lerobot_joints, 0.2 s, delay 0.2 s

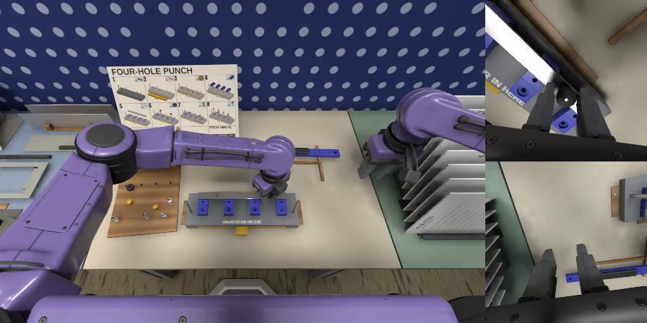R joints 142 75 34 124 -55 -95 70, 409 -324 217, 0 0 -100, 0 100 0, 29. L joints 81 4 76 87 -72 -89 -33, 415 -79 77, 0 0 -100, 59 -81 0, 31. Torso joints 815. Base. Head 0 57. Camera 120 0 717, 54 0 -84, 0 -100 0
{"right_j1.pos": 141.7, "right_j2.pos": 75.1, "right_j3.pos": 33.8, "right_j4.pos": 123.7, "right_j5.pos": -54.6, "right_j6.pos": -94.7, "right_j7.pos": 70.2, "right_grip.pos": 31, "left_j1.pos": 81.2, "left_j2.pos": 4.2, "left_j3.pos": 75.5, "left_j4.pos": 86.7, "left_j5.pos": -72.1, "left_j6.pos": -88.7, "left_j7.pos": -33.0, "left_grip.pos": 33, "t1.pos": 815.1, "forward.pos": 0.0, "left.pos": 0.0, "turn_left.pos": 0.0, "pan.pos": -0.1, "tilt.pos": 57.2}

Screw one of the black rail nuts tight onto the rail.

{"right_j1.pos": 141.9, "right_j2.pos": 75.1, "right_j3.pos": 33.8, "right_j4.pos": 123.7, "right_j5.pos": -54.3, "right_j6.pos": -95.0, "right_j7.pos": 70.3, "right_grip.pos": 32, "left_j1.pos": 86.9, "left_j2.pos": 2.5, "left_j3.pos": 69.8, "left_j4.pos": 86.9, "left_j5.pos": -68.6, "left_j6.pos": -82.3, "left_j7.pos": 26.7, "left_grip.pos": 33, "t1.pos": 813.7, "forward.pos": 0.1, "left.pos": 0.0, "turn_left.pos": 0.0, "pan.pos": -0.1, "tilt.pos": 57.2}
